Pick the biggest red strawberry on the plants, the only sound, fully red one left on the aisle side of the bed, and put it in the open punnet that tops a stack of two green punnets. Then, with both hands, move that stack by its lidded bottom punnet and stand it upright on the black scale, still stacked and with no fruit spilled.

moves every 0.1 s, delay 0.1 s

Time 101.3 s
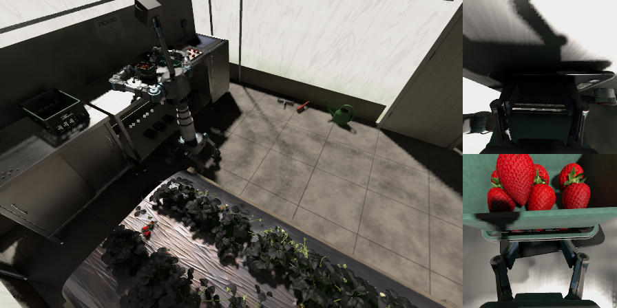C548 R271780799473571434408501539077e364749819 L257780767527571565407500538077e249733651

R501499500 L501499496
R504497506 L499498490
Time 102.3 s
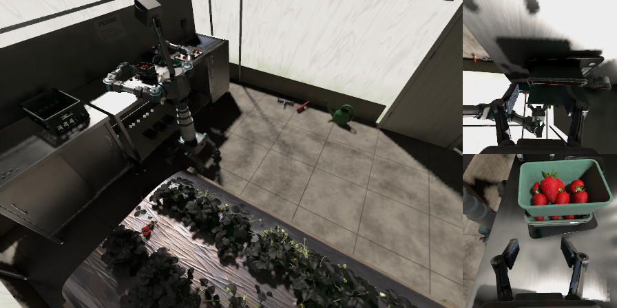C548 R289761808472571435408500539076e378744821 L264761747527570566408500538076e249722632

R520474498 L515474485
R514482498500499500500 L510482489
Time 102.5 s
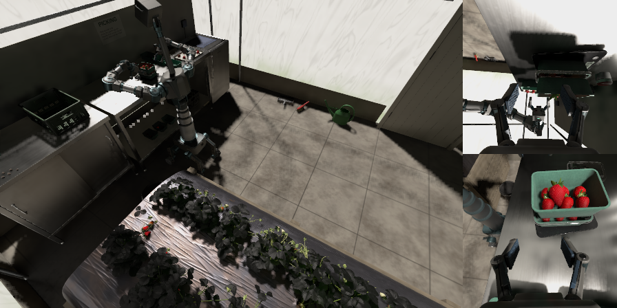C548 R295754808472571435408500539076e382742822 L268755743527570566408500538076e251718628

R508490499 L505490493
hold
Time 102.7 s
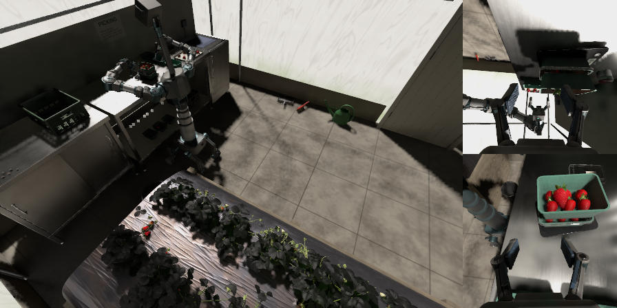C548 R297752808472571435408500539076e384741822 L270752742527571565408500538076e252716626

R500498498
hold
